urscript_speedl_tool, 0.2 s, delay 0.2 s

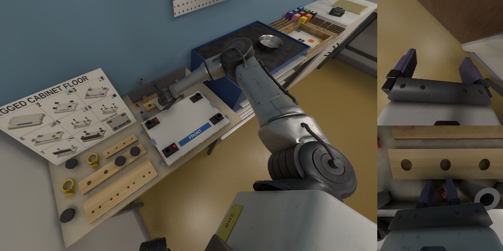R -155 603 467, -29 86 41, 70 -9 70, 27. L -163 1080 -397, -3 84 -54, -92 19 34, 94. Base. Head -51 62. Camera 1473, 0 88 47, 100 0 0

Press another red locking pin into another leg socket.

speedl(in_tool([0.001, -0.001, 0.002, 0.00, 0.01, -0.02]), a=5) # right
rq_move(182) # right
speedl(in_tool([0.000, 0.000, 0.000, 0.00, 0.00, 0.00]), a=5) # left
rq_move(0) # left
set_base([0.000, 0.000, 0.00])
set_head([0.00, 0.00])
